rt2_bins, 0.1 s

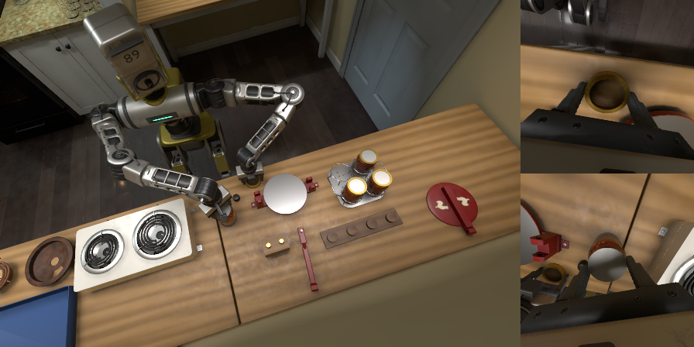R 462 140 132, 0 0 -100, 53 -85 0, 66. L 312 279 13, 0 0 -100, 2 100 0, 73. Base. Camera 796 304 1030, -45 1 -89, 21 97 -9

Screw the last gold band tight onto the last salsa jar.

0 128 128 128 128 128 128 54 128 128 128 128 128 128 115 128 128 128
